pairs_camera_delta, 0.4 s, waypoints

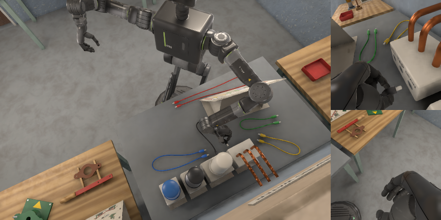R -400 -358 1165, 53 36 77, -70 69 16, 28, tips 15 25 124, 21 69 125, 4 68 125, -12 69 122, -28 71 110. L 352 183 1214, 19 71 68, -89 41 -17, 2, tips 16 -36 124, 17 -62 126, 7 -45 62, -10 -43 55, -22 -42 50. Base. Camera 2089, -6 -41 -91

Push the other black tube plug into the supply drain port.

R: position x=+0 y=+1 z=+0 grip=+1 thumb thumb_x=+0 thumb_y=+0 thumb_z=+0 index index_x=+0 index_y=+0 index_z=+0 middle middle_x=+0 middle_y=+0 middle_z=+0 ring ring_x=+0 ring_y=+0 ring_z=+0 little little_x=+0 little_y=+0 little_z=+0 | L: position x=+5 y=+17 z=-6 rotation rx=+1.8 ry=-1.9 rz=-1.5 grip=-2 thumb thumb_x=+4 thumb_y=-20 thumb_z=-8 index index_x=+2 index_y=+21 index_z=-8 middle middle_x=+0 middle_y=+0 middle_z=+0 ring ring_x=+0 ring_y=+0 ring_z=+0 little little_x=+0 little_y=+0 little_z=+1 | base forward=+0 left=+0 turn_left=+0.0
